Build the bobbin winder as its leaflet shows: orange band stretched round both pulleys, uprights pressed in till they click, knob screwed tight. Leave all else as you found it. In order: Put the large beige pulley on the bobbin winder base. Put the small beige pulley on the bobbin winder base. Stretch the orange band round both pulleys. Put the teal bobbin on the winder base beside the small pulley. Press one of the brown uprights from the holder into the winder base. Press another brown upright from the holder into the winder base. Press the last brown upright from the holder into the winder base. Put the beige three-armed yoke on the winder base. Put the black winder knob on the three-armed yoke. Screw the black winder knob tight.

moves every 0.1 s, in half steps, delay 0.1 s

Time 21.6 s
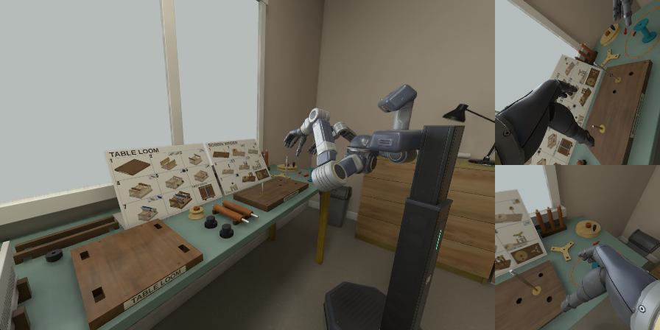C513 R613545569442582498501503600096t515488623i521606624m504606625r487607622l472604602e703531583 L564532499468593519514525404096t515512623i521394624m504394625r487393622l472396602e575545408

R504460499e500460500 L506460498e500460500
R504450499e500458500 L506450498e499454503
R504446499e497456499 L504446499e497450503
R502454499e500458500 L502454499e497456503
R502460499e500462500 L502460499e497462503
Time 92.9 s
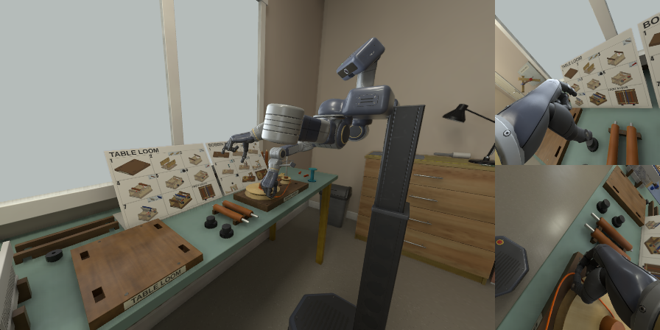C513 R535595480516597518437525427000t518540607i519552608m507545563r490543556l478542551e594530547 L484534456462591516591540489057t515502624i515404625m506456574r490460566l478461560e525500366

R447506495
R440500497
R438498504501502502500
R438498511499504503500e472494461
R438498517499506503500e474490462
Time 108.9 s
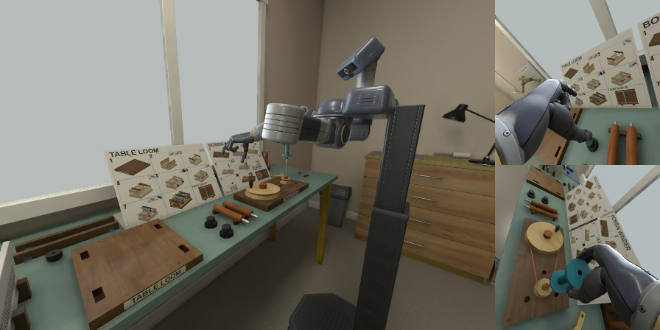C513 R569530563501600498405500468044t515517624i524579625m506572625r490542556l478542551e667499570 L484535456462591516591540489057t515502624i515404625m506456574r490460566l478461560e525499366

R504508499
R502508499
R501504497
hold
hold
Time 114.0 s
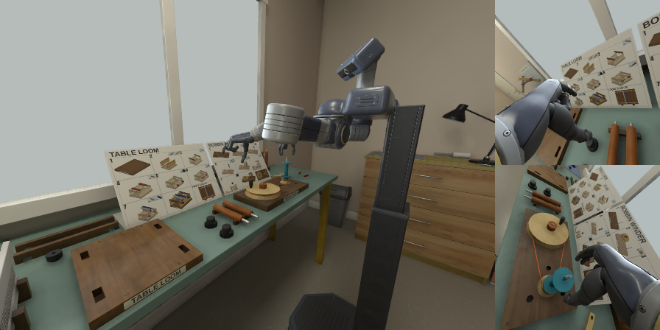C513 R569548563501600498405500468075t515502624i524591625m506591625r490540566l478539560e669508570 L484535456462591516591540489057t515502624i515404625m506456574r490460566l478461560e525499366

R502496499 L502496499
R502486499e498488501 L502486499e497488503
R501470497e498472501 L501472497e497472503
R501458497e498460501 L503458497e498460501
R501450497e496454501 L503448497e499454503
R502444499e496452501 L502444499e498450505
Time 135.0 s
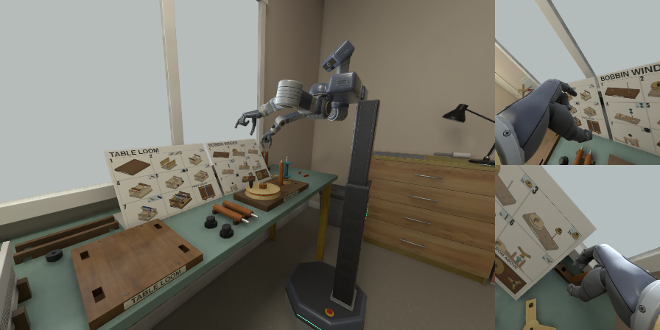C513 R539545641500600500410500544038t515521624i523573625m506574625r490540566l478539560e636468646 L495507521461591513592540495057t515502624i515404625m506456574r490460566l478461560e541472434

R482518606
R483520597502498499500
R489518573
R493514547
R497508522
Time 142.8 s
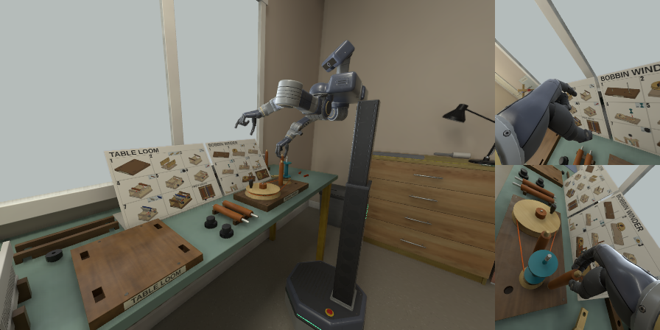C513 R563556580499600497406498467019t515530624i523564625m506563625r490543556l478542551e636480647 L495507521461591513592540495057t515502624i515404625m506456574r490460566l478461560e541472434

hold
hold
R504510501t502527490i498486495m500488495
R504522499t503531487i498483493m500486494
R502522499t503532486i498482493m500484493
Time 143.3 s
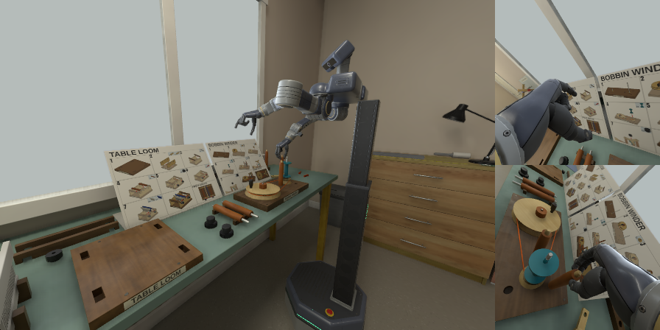C513 R563557579499600497406498467019t515530624i523564625m506563625r490543556l478542551e636482647 L495507521461591513592540495057t515502624i515404625m506456574r490460566l478461560e541472434

R503518501
R503518501
R504518499
R506522500
R504528501t505533486i496485495
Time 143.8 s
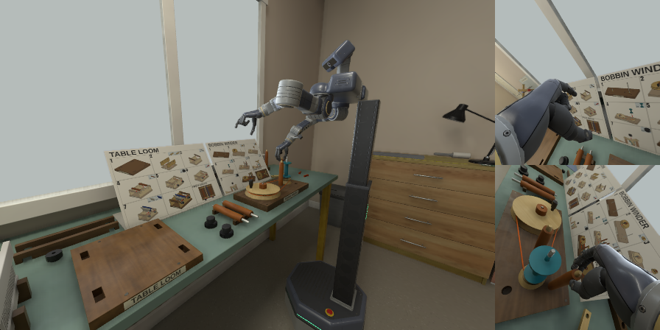C513 R563562579498600497406497467018t514530623i525562624m507563625r490543556l478542551e637486647 L495506521461591513591540495057t515502624i515404625m506456574r490460566l478461560e541471434

R504530501
R504528501
hold
hold
R504518501
R504508501e496496499
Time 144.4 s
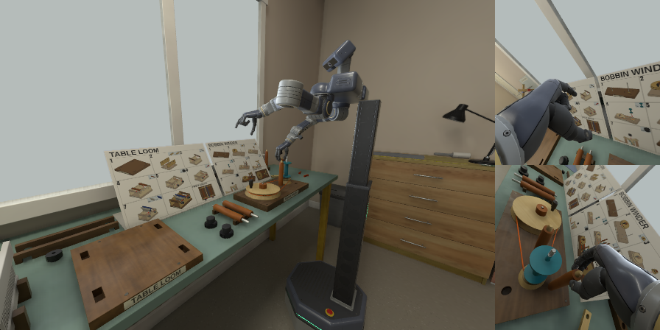C513 R563562579497600497406497467018t514530623i524563625m506563624r490543556l478542551e637487647 L495506521461591513591540495057t515502624i515404625m506456574r490460566l478461560e541472434

R502500499e494488500
R502494499e493488498
R502492499
hold
hold
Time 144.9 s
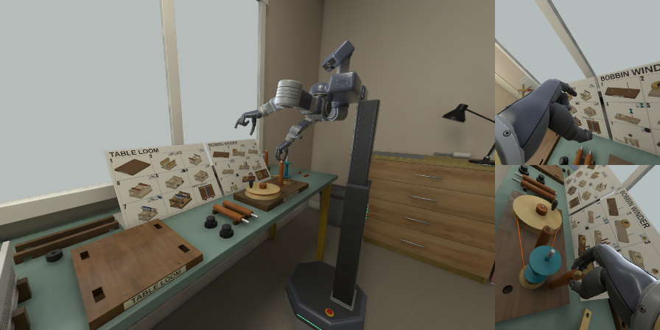C513 R563561579499600497406498467018t514530624i524563625m507563625r490543556l478542551e636485647 L495507521461591513592540495057t515502624i515404625m506456574r490460566l478461560e541471434

R502498499t502518495i499492498m499491497
R502502499t500499500i500499500m500499500
Rt500499500i500502500m500502500
Rt500498500i500503500m501503500
Rt500498500i500504500m500505500
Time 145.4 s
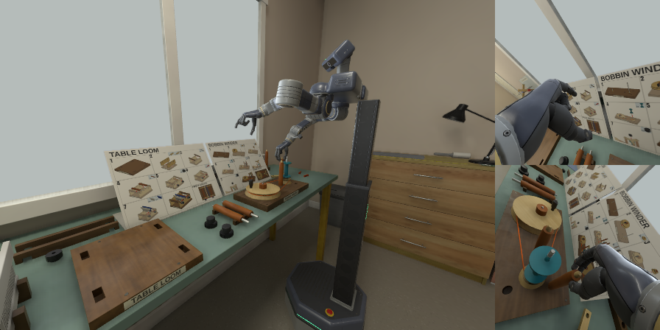C513 R563561579499600497406498467023t514527624i524564625m506564625r490543556l478542551e636485647 L495506521461591513592540495057t515502624i515404625m506456574r490460566l478461560e541471434

Rt500495500i500506500m500506500r500499502l500499501
Rt501495500i500504500r500497503l501497503
Rt501497500m500503500r500498506l500499504
R504500499i500501500r500499504l501498504
Rt500501500r500500503l501499506
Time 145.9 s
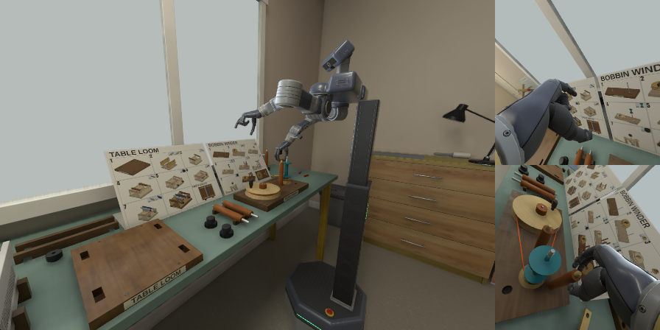C513 R563562579499600497406498467034t515522624i524570625m507571625r490540560l478540554e636485647 L495507521461591513592540495057t515502624i515404625m506456574r490460566l478461560e541471434

R504488499r500500502
R504468501r500500502l500500503
R503452508501502504500r500500502
R501444521501506508500r500500502l500500501e525460504
R499448547503514516500t500497500i500503500m500503500r500500502
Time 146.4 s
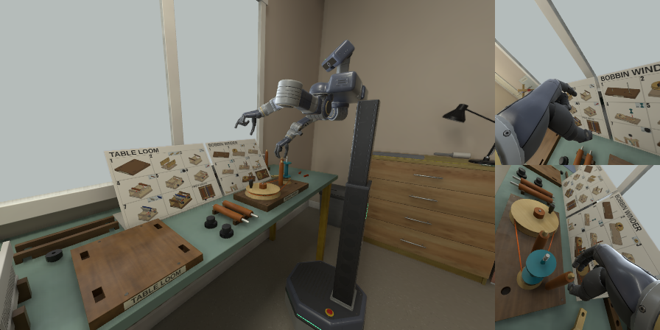C513 R563556580498600498405497468033t515523624i524571625m507571625r490540564l478539559e637481647 L495507521461591513592540495057t515502624i515404625m506456574r490460566l478461560e541471434

R494460580505524528500r500500502
R490472601508530535500
R491480609511532538500 L505498502
R489486610512532534500
R485490609509532526500e564564478
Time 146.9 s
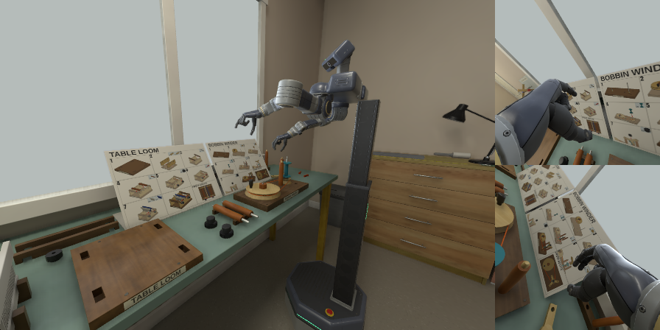C513 R559545606469595509405470492039t515520624i524574625m507574625r490540566l479539560e661489648 L495506522461591513592540495057t515502624i515404625m506456574r490460566l478461560e541471434

R481494610506532517500
R480496608503532509500
R481498610500532506500
R483502610500530506500
R483502611496530501500e485498505
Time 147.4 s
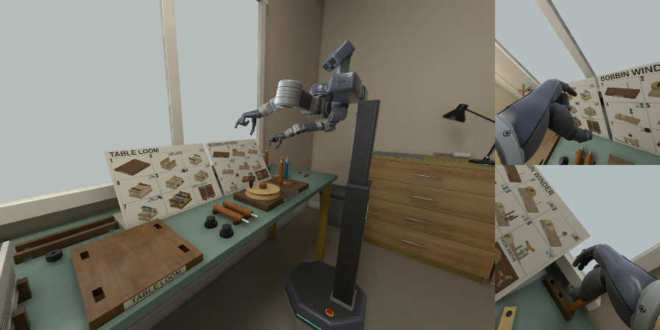C513 R553544638463590523411459519039t515520624i524574625m507574625r490540566l479539560e671501644 L495507521461591513592540495057t515502624i515404625m506456574r490460566l478461560e541471434

R483504611490530495500e465470516
R480508613482530485500e443442524
R477512612475532477500e422420525
R477512610471532472500e408422517
R478514603471530472500
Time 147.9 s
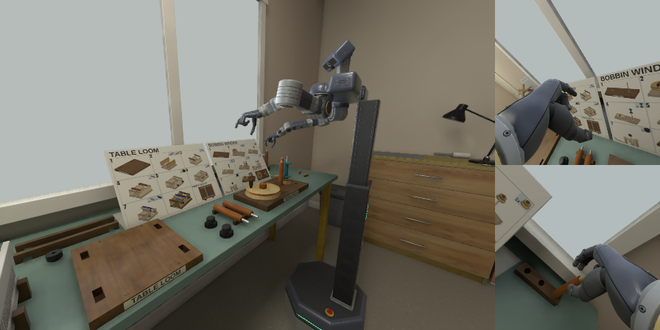C513 R548547669482597516417476550039t515520624i524574625m507574625r490540566l479539560e659490648 L495506522461591513591540495057t515502624i515404625m506456574r490460566l478461560e541471434

R484514582476524479500
R492514556482516485500
R498512532490510491500
R502504512497504497500
hold
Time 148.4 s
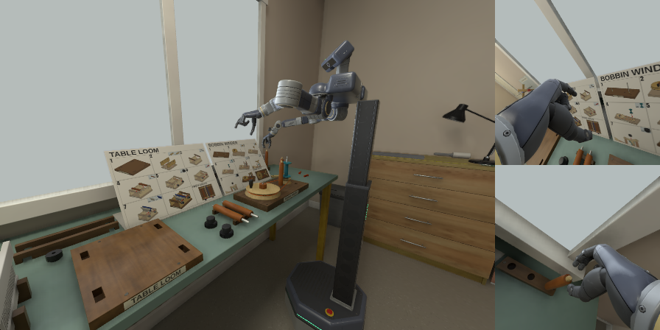C513 R544551686500600500424500565039t515520624i524574625m507574625r490540566l479539560e640485648 L495507522461591513592540495057t515502624i515404625m506456574r490460566l478461560e541471434

hold
hold
hold
hold
R503500497
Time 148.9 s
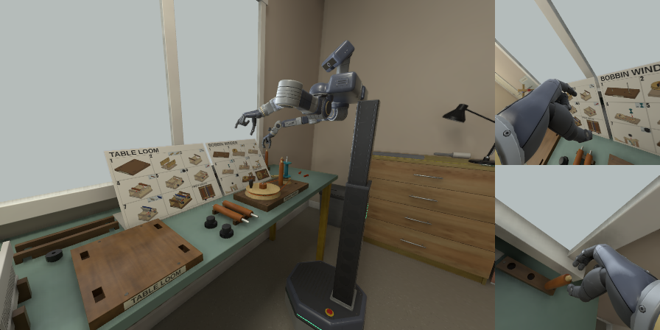C513 R545551686500600500424500565039t515520624i524574625m507574625r490540566l479539560e640485648 L495507522461591513592540495057t515502624i515404625m506456574r490460566l478461560e541471434

hold
hold
hold
R503514501499502498500
R503532501
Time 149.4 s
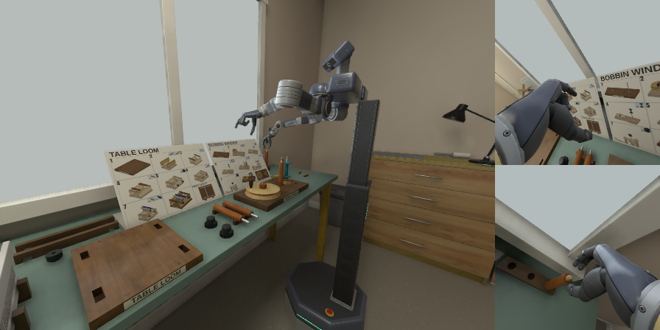C513 R545551686500600500424500565039t515520624i524574625m507574625r490540566l479539560e640485648 L495507521461591513592540495057t515502624i515404625m506456574r490460566l478461560e541471434

R502538499
R503534501e488514496
R502528499
R501518497t500505500i500496500m500495500
R503512497i500495500
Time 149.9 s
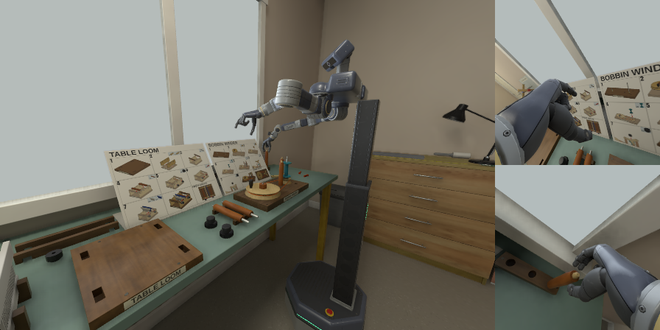C513 R545561686501600500425501566039t515520624i524574625m507574625r490540566l479539560e638489647 L495507522461591513592540495057t515502624i515404625m506456574r490460566l478461560e541471434

R504504499t500505500i500495500m500495500
Rt500504500i500495500m500495500
Rt500504500i500495500m500495500
Rt500504500i500495500m500495500
Rt500504500i500495500m500494500
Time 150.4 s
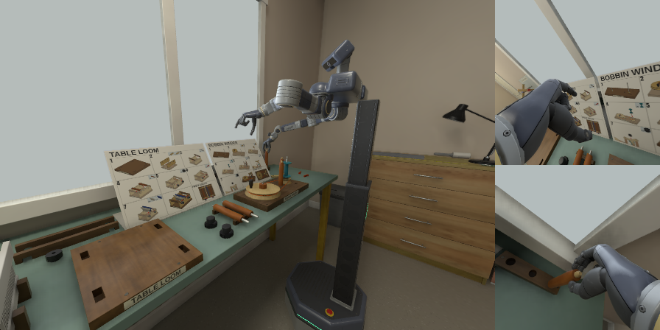C513 R545562686501600500425500566024t515527624i524566625m507566625r490540566l479539560e638491647 L495507522461591513592540495057t515502624i515404625m506456574r490460566l478461560e541471434

Rt500499500i500497500m500499500
Rt501507498i499497499m499497498r500500499l500500499
Rt502516496i499495498m499494497r500500497l501500497
Rt502522493i498492497m499491496
Rt502520494r500500497l501501497
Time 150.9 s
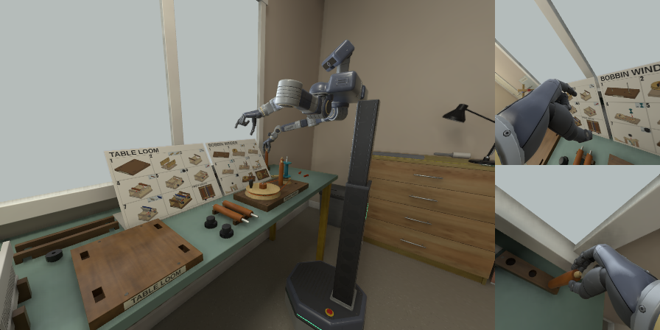C513 R545562686501600500425500566020t515529624i524564625m506563625r490540564l479539558e638491647 L495507522461591513592540495057t515502624i515404625m506456574r490460566l478461560e541471434

Ri498489497m500490496r500500497l501500497
hold
Rt501519494r500500497l500500498
Rr500500497l500500498
hold
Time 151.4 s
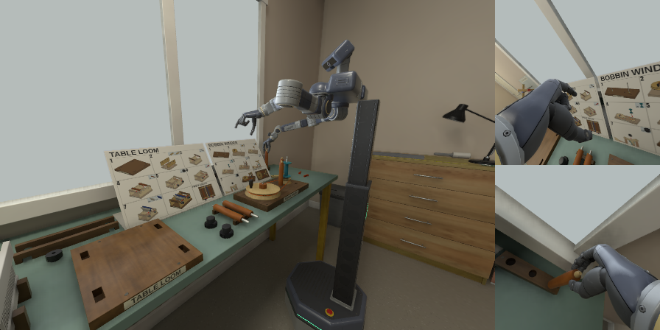C513 R545562686500600500425500566019t515530624i524563625m506563625r490540560l479539555e638491647 L495507522461591513592540495057t515502624i515404625m506456574r490460566l478461560e541471434

Rr500501498l500501498
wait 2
R503482497r499501499l500501499
R503466497
R504458499
R504458494500498500500t501519494r500501499l500501499
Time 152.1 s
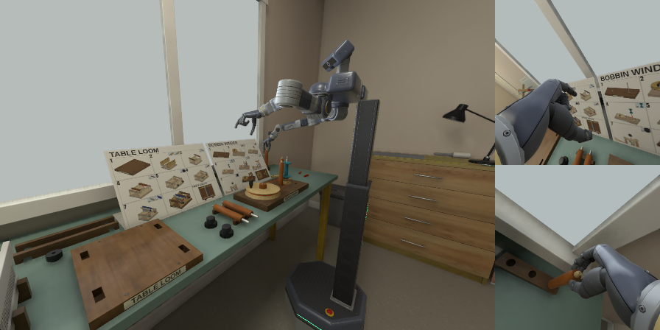C513 R545558686500600500425500566019t515529624i524563625m506563625r490541557l478541552e639489647 L495507522461591513592540495057t515502624i515404625m506456574r490460566l478461560e541471434

R506456481500490500500
R514456466498480501500e528476507
R523452439498468501500
R531450413500456500500
R535454399500450500500
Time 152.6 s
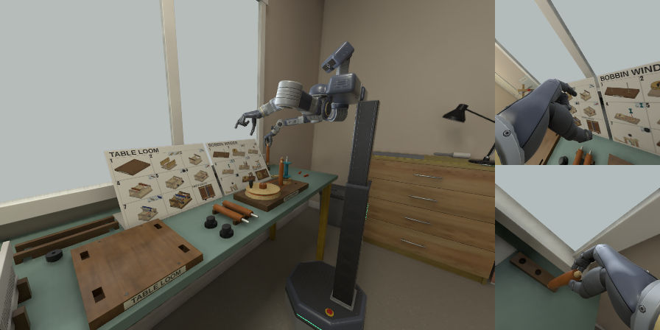C513 R547548680500600500418500557019t515529624i524563625m506563625r490542556l478542551e646483649 L495507522461591513592540495057t515502624i515404625m506456574r490460566l478461560e541472434

R537464392500450500500e549490500
R538470390500448500500e546490499
R537478388497448499500e537500498
R537486386497448499500e533512497
R537488386498448501500e522516497
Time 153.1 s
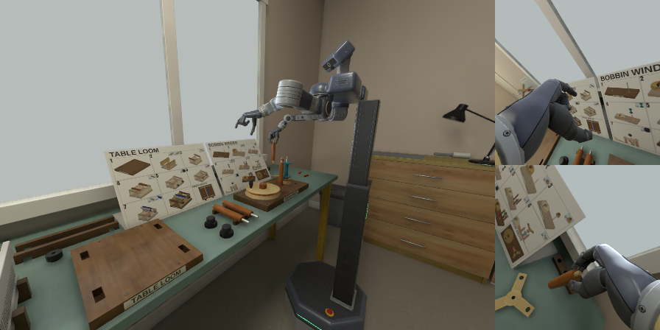C513 R557537649500600501400500508019t515529624i524563625m506563625r490542556l478542551e661480649 L495507521461591513592540495057t515502624i515404625m506456574r490460566l478461560e541472434

R539492385498448501500e516516497
R540496384497448499500e506516498
R539500385497450499500e500516500
R537502386500450500500e490514501
R537506386500448500500e482518502
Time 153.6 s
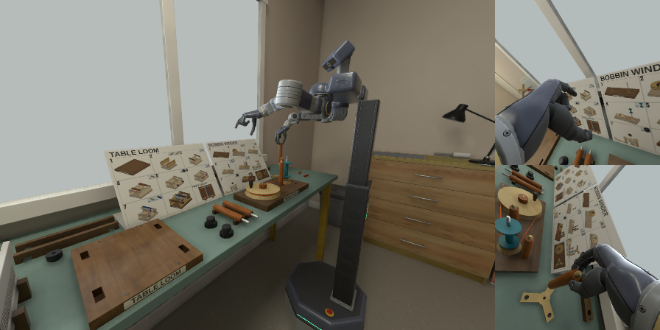C513 R568535617500600500408501460019t515529624i524563625m506563625r490542556l478542551e666483648 L495507522461591513592540495057t515502624i515404625m506456574r490460566l478461560e541472434

R539512385497448499500e473520503
R539516387497450499500e463518502
R538522390500450500500e452522502
R539528391500450500500e441522499
R537532392498450501500e430526494
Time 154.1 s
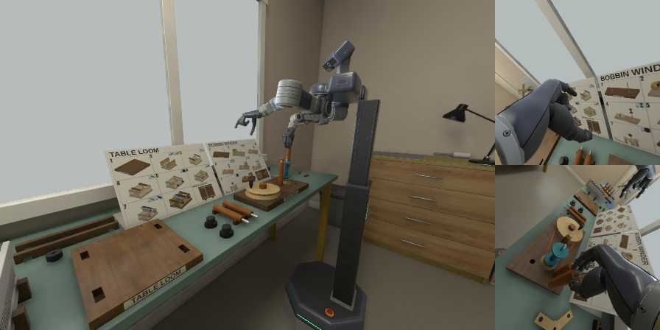C513 R578539586500600501438501421019t515529624i524563625m506563625r490542556l478542551e657488649 L495507522461591513592540495057t515502624i515404625m506456574r490460566l478461560e541471434

R534540402498452501500e427530489
R530546416500456500500t500519494m500491497r500501500e428528487
R523540439500468500500
R515528463500480500500
R509514482498490501500
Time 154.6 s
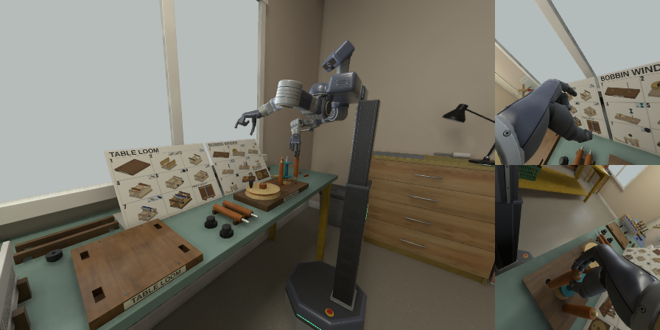C513 R585550562500600501474501403019t514530624i524563625m506563625r490542556l478542551e638495646 L495507521461591513592540495057t515502624i515404625m506456574r490460566l478461560e541471434

hold
R504498501500500500500
hold
R503500501
R501508504498500501500
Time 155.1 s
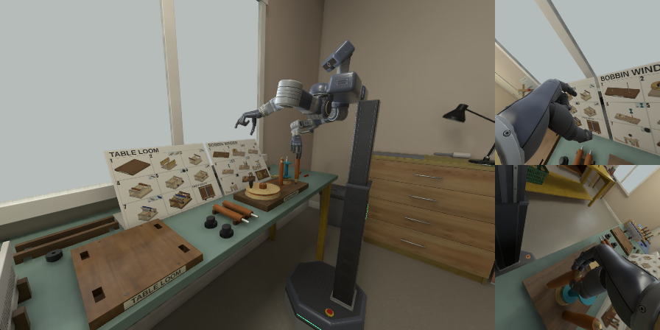C513 R587552559500600500481500402019t513530624i524563625m506563626r490543556l478542551e636496645 L495507521461591513592540495057t515502624i515404625m506456574r490460566l478461560e541471434

R501514504496500499500
R503512503496500499500
R503510503
R503510501t503519494
R502508499
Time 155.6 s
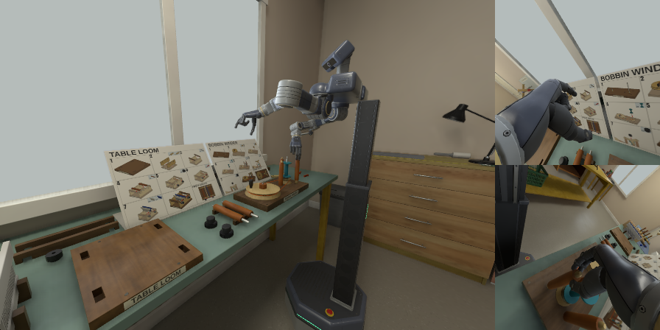C513 R586555560500600498481498402019t513530624i524563625m506563626r490543556l478542551e638499645 L495507521461591513592540495057t515502624i515404625m506456574r490460566l478461560e541471434

R502504499
hold
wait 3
R504500501
hold
hold
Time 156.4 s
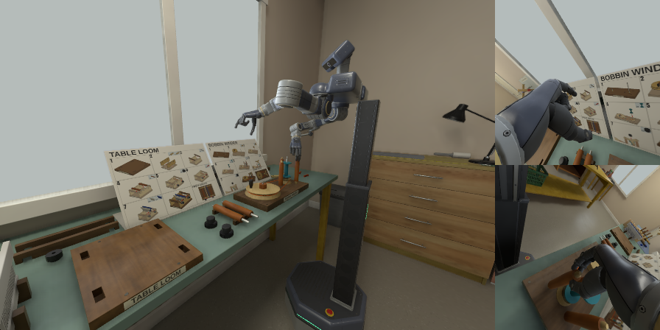C513 R586557560500600498481498402019t514530624i524563626m506563626r490543556l478542551e639500645 L495507521461591513592540495057t515502624i515404625m506456574r490460566l478461560e541471434

hold
R503510501t503528489i498485494m499486493
R503522501t504532486i497482493m499484492
R504522501t504534486i497481493m499483492
R504520501i497482493
R502518499
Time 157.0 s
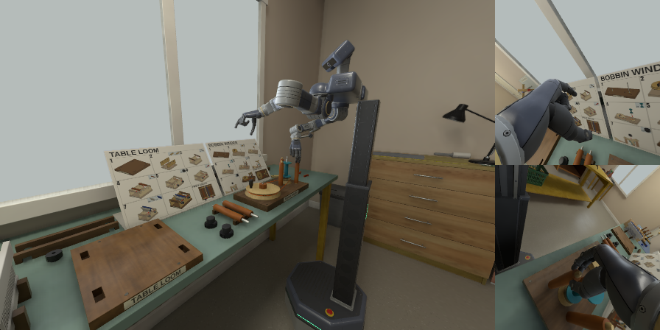C513 R586560560500600498481498402018t514530624i524563625m506563625r490543556l478542551e639502644 L495507521461591513592540495057t515502624i515404625m506456574r490460566l478461560e541471434

R503518501e497502499
R503524503
R503530503
R504530505
hold
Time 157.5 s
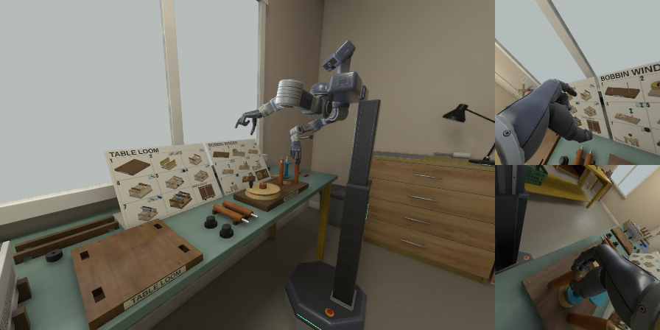C513 R586562559499600497480497402018t513530624i524562625m506562625r490543556l478542551e639503644 L495507521461591513591540495057t515502624i515404625m506456574r490460566l478461560e541471434

hold
hold
R504518505
R503508503
R503500501
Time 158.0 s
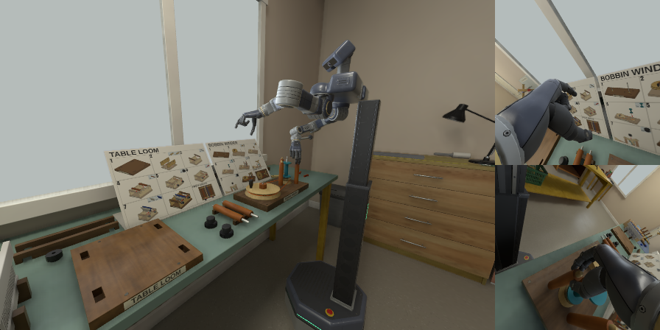C513 R586562559500600497480497402018t513530624i524562625m506562625r490543556l478542551e639503644 L495507521461591513592540495057t515502624i515404625m506456574r490460566l478461560e541472434

R503494501
R504492501
hold
hold
R504498501t503518494i498491497m500491496
R503502501t500499500i500499500m500499500
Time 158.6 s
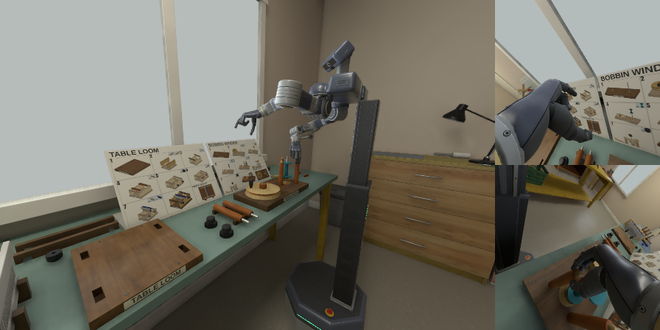C513 R586562559500600498481498402018t513530624i524562625m506563625r490543556l478542551e639503644 L495507521461591513592540495057t515502624i515404625m506456574r490460566l478461560e541471434

R503502501t500499500i500502500m500502500
Rt500498500i500503500m500503500
Rt500497500i500504500m500504500
Rt501493500i500507500m500507500r500499502l500499501
Rt501495500r500497503l501497503
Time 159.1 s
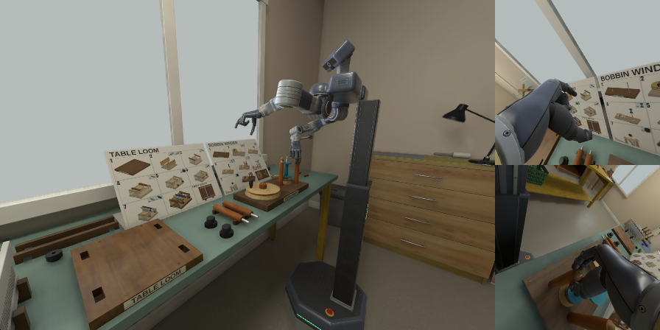C513 R586562559500600498481498402026t513526624i524567625m506567625r490543556l478542551e639503644 L495507521461591513592540495057t515502624i515404625m506456574r490460566l478461560e541471434

R504500499t501497500i499503500m500503500r500498506l500499504
Rt501500500r500499504l500499503
Rr500500503l501499506
R504488499r500500502
R503468501r500500502
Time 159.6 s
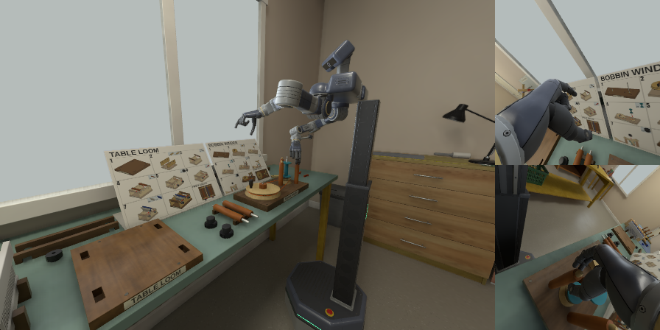C513 R586562559500600498481498402034t514522624i524571625m506571625r490540562l478539556e639503644 L495507521461591513592540495057t515502624i515404625m506456574r490460566l478461560e541471434

R501450510499504503500r500500502e510472509
R502442523498512507500m501500500r500500502e532466514
R500448549499524515500t501493500i500507500m501507500r500500502
R496466582500538525500
R497482602500548532500
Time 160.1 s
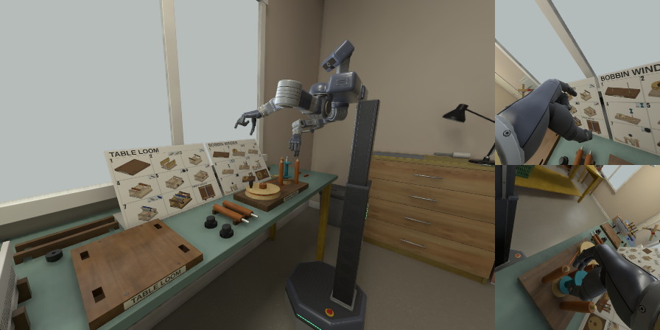C513 R585550565494600498471496404036t515521624i523572625m506572625r490540565l479539559e648496647 L495507521461591513592540495057t515502624i515404625m506456574r490460566l478461560e541471434

R497496609502552535500t500498500
R495508609504552530500e639518454
R491516609504552524500e604516451
R487524608501552516500e575526453
R485532609499552509500
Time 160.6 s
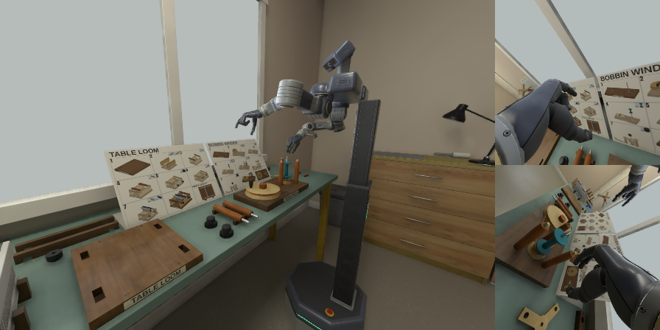C513 R582549595467594509432483428048t515516624i523578625m507578625r490540566l479539559e687500638 L495506522461591513591540495057t515502624i515404625m506456574r490460566l478461560e541471434

R486540606496552506500
R489548603494552506500
R491558596491550505500
R491568590487550498500
R489578578480550490500
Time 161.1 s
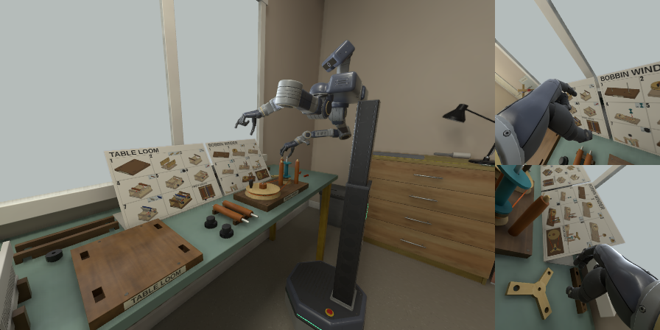C513 R578561625468593521408475470048t515516624i523578625m507578625r490540566l479539559e695514626 L495507522461591513592540495057t515502624i515404625m506456574r490460566l478461560e541471434

R488586563474550481500
R490590546473548478500
R493594523473546478500
R496582508478540480500
R500560500484528484500
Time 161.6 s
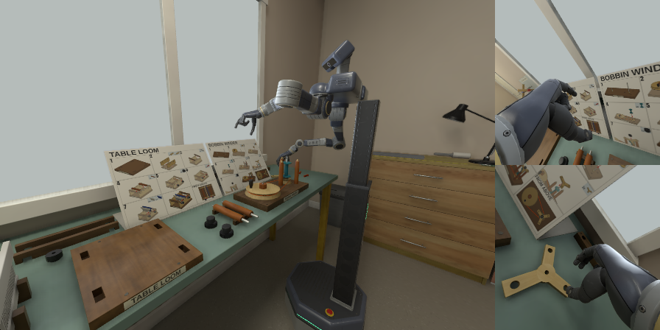C513 R576586641492599507402490520048t515516624i523578625m507578625r490540566l479539559e683534617 L495507522461591513592540495057t515502624i515404625m506456574r490460566l478461560e541471434

R502534499492516490500
R502512499
R501502497500502500500
hold
hold
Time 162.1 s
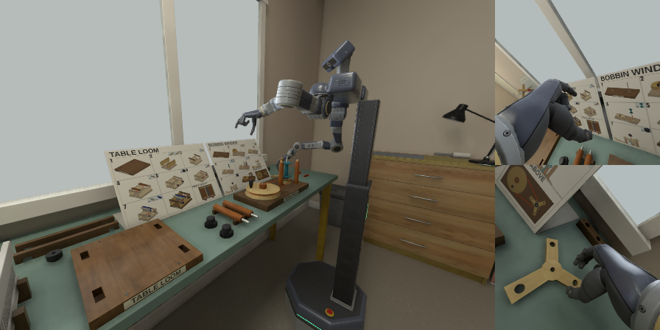C513 R576595641500600500406500535048t515516624i523578625m507578625r490540566l479539559e677538614 L495507521461591513592540495057t515502624i515404625m506456574r490460566l478461560e541471434

hold
hold
R502498499
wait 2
R500514500
R500530500500498500500
R501534497
R502532499
